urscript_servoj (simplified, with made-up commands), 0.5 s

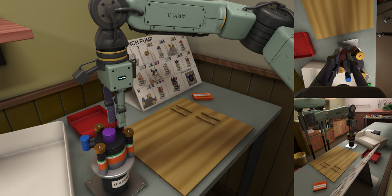R joints 20 108 -78 103 -70 97 -13, 616 271 960, 1 0 -100, -99 -16 -1, 18. Torso joints 611. Base. Camera 200 349 1237, 83 -31 -47, -36 -93 -2
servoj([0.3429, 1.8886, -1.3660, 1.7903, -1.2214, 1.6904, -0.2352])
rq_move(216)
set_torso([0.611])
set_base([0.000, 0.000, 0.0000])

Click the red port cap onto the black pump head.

servoj([0.3386, 1.8712, -1.3921, 1.7965, -1.2359, 1.6756, -0.2350])
rq_move(232)
set_torso([0.609])
set_base([0.000, 0.000, 0.0001])
